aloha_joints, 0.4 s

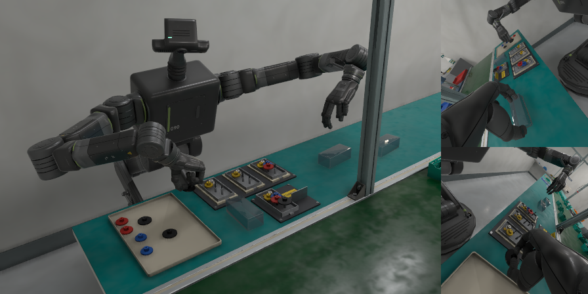R joints 105 57 -75 108 118 -75 -45, 476 -170 52, 0 0 -100, -9 100 0, 0, tips 18 35 106, 19 56 108, 7 43 65, -9 40 58, -21 40 52. L joints 127 73 -90 86 128 -90 -62, 502 380 121, 0 0 -100, -17 99 0, 59, tips 15 -10 125, 24 -84 125, 6 -84 125, -10 -40 66, -21 -39 60. Torso joints 91. Base. Camera 1400 -604 661, -78 46 -43, 54 84 -7
[2.209, 1.276, -1.576, 1.493, 2.230, -1.579, -1.082, 0.62, 0.015, -0.010, 0.125, 0.024, -0.084, 0.125, 0.006, -0.084, 0.125, -0.010, -0.040, 0.066, -0.021, -0.039, 0.060, 1.838, 1.001, -1.314, 1.883, 2.053, -1.312, -0.790, 0.00, 0.018, 0.035, 0.106, 0.019, 0.056, 0.108, 0.007, 0.043, 0.065, -0.009, 0.040, 0.058, -0.021, 0.040, 0.052, 0.091, 0.000, 0.000, 0.000]

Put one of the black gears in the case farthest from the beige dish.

[2.213, 1.278, -1.574, 1.495, 2.231, -1.582, -1.080, 0.62, 0.015, -0.009, 0.125, 0.024, -0.084, 0.125, 0.006, -0.084, 0.125, -0.010, -0.040, 0.066, -0.021, -0.039, 0.060, 1.896, 0.752, -1.382, 1.845, 1.966, -1.202, -0.597, 0.00, 0.019, 0.040, 0.104, 0.020, 0.051, 0.105, 0.007, 0.045, 0.063, -0.010, 0.041, 0.057, -0.021, 0.041, 0.051, 0.090, 0.000, 0.000, 0.000]
